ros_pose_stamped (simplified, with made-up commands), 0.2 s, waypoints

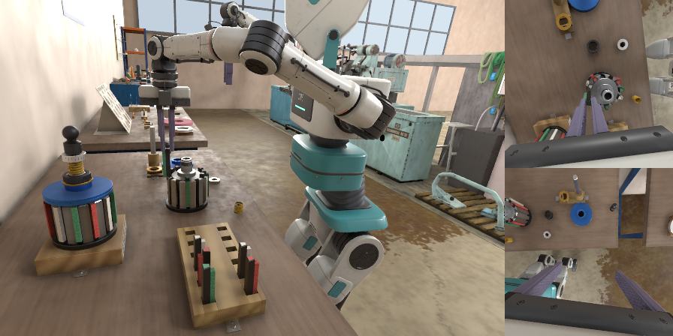R 350 -368 349, 0 0 -100, 0 -100 0, 128. L 550 68 184, 0 0 -100, -99 -11 0, 12. Base. Camera 446 897 419, -16 -93 -33, -99 15 6
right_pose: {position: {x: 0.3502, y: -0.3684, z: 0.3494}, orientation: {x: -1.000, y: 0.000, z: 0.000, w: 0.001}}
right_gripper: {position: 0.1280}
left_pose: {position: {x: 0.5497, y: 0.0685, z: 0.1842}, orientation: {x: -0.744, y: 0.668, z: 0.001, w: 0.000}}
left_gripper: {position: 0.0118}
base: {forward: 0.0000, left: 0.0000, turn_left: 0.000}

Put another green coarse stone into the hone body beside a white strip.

left_pose: {position: {x: 0.5497, y: 0.0685, z: 0.1542}, orientation: {x: -0.744, y: 0.668, z: 0.001, w: 0.001}}
left_gripper: {position: 0.0069}
base: {forward: -0.0001, left: 0.0000, turn_left: 0.000}
